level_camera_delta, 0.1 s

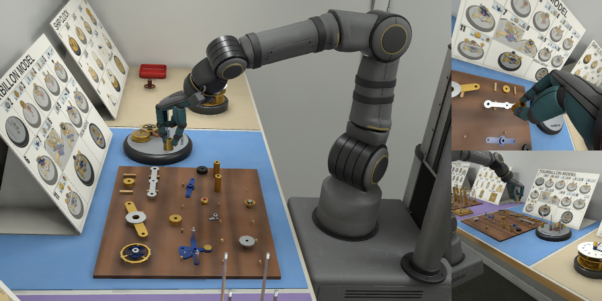R -84 484 934, -4 100 -8, -86 1 51, 3, tips 13 27 104, 14 49 106, 6 37 55. Base. Camera 1477, 3 47 88, 100 -6 0

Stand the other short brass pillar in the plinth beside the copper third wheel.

R487500586501488501497t501509497i501491497m500500500 B500500500
